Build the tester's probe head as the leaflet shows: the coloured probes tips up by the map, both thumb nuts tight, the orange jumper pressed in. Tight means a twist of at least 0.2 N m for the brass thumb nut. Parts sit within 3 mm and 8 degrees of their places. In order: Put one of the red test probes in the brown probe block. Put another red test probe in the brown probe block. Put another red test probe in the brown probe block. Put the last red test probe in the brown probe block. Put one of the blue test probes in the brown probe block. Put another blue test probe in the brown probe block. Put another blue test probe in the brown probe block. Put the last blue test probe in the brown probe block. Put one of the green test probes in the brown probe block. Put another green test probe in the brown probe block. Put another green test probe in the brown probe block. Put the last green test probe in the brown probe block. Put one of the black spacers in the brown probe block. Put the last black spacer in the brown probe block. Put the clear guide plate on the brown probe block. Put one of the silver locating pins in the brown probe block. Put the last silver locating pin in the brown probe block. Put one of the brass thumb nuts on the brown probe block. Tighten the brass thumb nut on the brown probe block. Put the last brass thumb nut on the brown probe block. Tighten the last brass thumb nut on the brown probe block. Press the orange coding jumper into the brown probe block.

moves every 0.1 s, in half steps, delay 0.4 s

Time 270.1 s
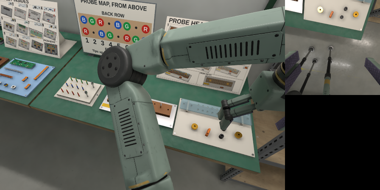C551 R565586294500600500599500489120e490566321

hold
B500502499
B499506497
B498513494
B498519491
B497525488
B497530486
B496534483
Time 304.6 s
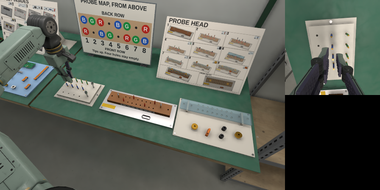C551 R411631383501600499537500593015e397581294

hold
hold
R500502500
hold
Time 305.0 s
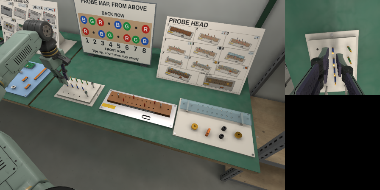C551 R407636384500600499538500593015e397583295

hold
hold
R502514500
R502528500
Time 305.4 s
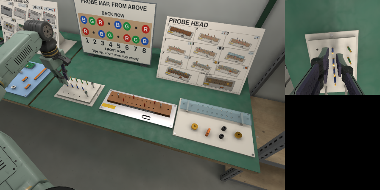C551 R407636384500600500538500593015e397583295

R500530500
R500524500500500500485
R500514500
R500506500
hold
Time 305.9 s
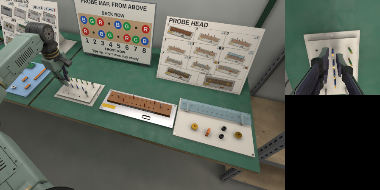C551 R407640384500600500538500593015e396585295

hold
hold
R500498500
R500482500
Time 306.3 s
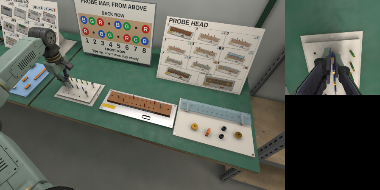C551 R407642384500600500538500593004e396586294

R500460500
R504438499
R512428498
R541446489
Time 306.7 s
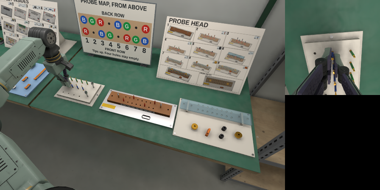C551 R407642384500600500538500593004e396585294

R574470480
R591490477
R597498475
R599500473
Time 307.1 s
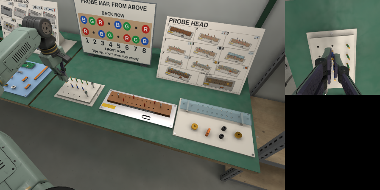C551 R409629383500600500537500593004e397578294

R599500473
R601500473
R601500475
R599500475
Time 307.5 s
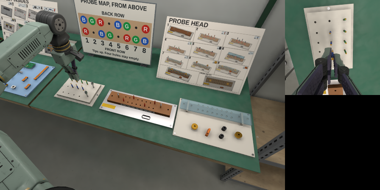C551 R429627378499600500538500593004e398576294

R599500473
R597500474
R599500475
R591500477e535486529
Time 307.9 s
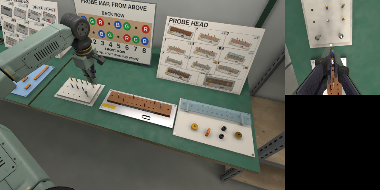C551 R451627372499600500537500593004e402574299

R579504479
R552520485
R525538493
R508542498
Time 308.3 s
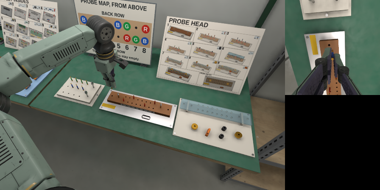C551 R473627367499600500538500593004e409572305

R502534500
R500518500
hold
hold
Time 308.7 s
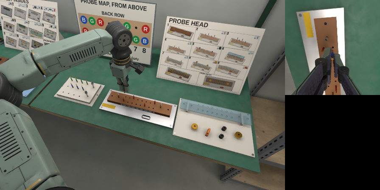C551 R482632364499600499538501593004e412574308

hold
hold
hold
R500498500
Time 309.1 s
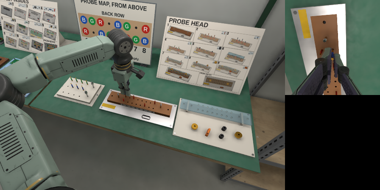C551 R482635364500600500538500593004e411575308

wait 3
R500510500
R500522500
R500526500
R500520502
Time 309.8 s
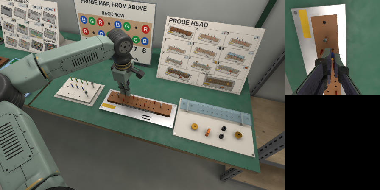C551 R482635364500600500538500593004e411575308

R500510500
R500504500500500500514
R500500500500500500506
R500498500
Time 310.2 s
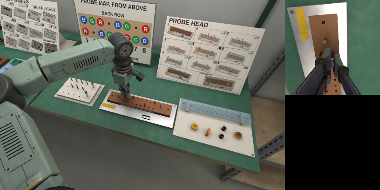C551 R482640364500600500538500593004e411577309

hold
R500496500
R500478500
R496460501
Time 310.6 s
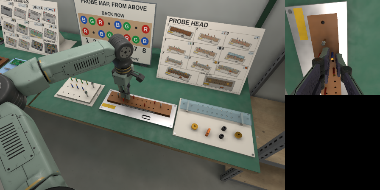C551 R482640364500600500538500593012e411577309

R478448505500498500503
R457452511
R426470520500496500500
R405492526500494500500
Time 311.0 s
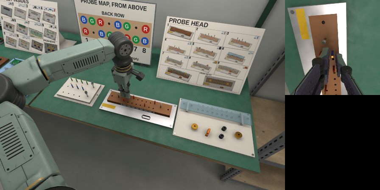C551 R482636364500600500538500593012e411575308

R396502528500492500500
R394504529500492500500
R394504529500492500500
R397504526500492500500
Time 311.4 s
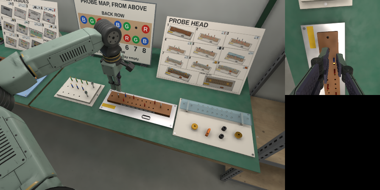C551 R467629368500600500535500594015e406573302

R395502526500492502500
R398502528500494502500
R396502528500492502500
R399504527500492502500
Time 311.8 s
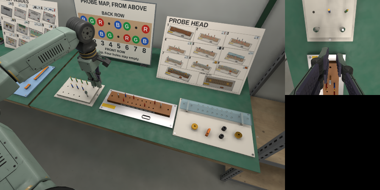C551 R444630374501600499529500596015e399576296

R411508523502494502500
R428516519502496502500
R459524511
R487530505500498500500
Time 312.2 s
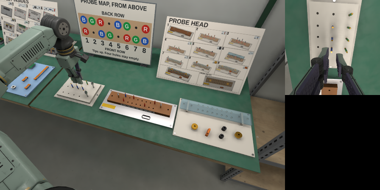C551 R422630380500600499523501597015e397578294

R496520503
hold
R502500500
hold
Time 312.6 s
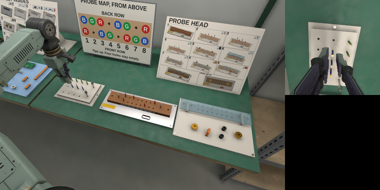C551 R411635382501600500521500598015e396581294

R500502500
R500514500
R500526500
R502530500
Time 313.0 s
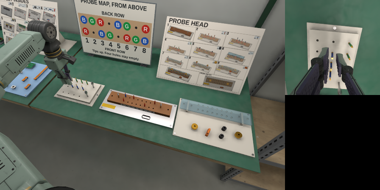C551 R411636383500600500521500598015e396581294

R502524500500500500485
R500514498
R500506498
R500502500
